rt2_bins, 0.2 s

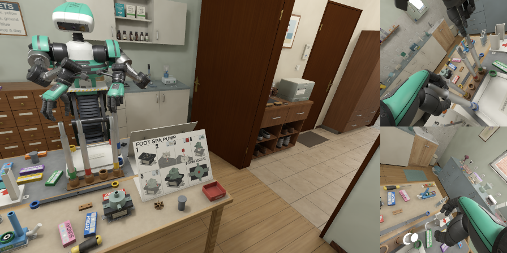R 639 -130 400, 0 0 -100, 57 -82 0, 46, tips 15 17 124, 24 77 125, 6 78 125, -10 40 66, -21 39 60. L 566 104 375, 1 0 -100, -90 43 -1, 20, tips 15 -28 124, 24 -64 125, 6 -62 125, -10 -43 56, -22 -42 51. Base. Camera 1572 -29 772, -77 46 -44, 48 87 8

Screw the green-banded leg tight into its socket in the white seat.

0 128 128 128 128 129 128 134 128 128 128 128 128 128 128 128 128 128 128 128 128 128 128 128 128 128 128 128 128 242 128 128 128 128 128 128 128 128 128 128 128 128 128 128 128 128 128 128
